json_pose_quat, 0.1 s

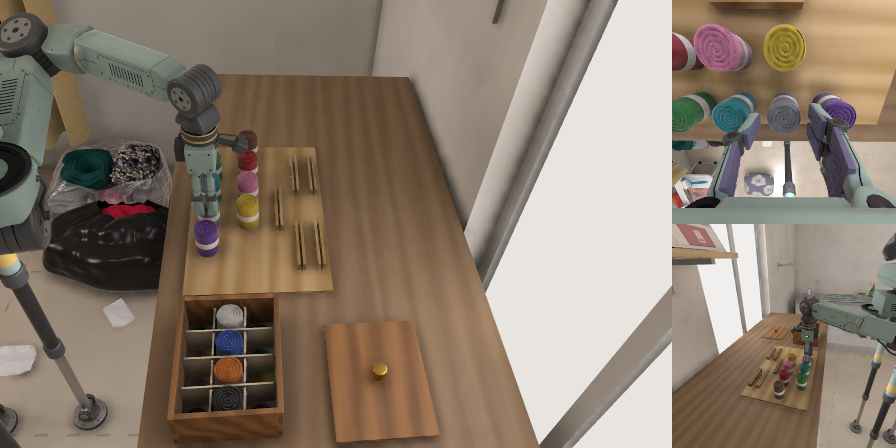R 522 166 91, 0 0 -100, 0 -100 0, 60. Base. Camera 627 -675 887, 13 68 -72, 99 -10 8
{"arm": {"position": [0.522, 0.166, 0.091], "rotation": [0.002, -1.000, -0.002, 0.000], "gripper": 0.060}, "base": [0.000, 0.000, 0.000]}

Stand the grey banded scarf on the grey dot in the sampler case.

{"arm": {"position": [0.522, 0.166, 0.085], "rotation": [0.001, -1.000, 0.002, 0.000], "gripper": 0.038}}
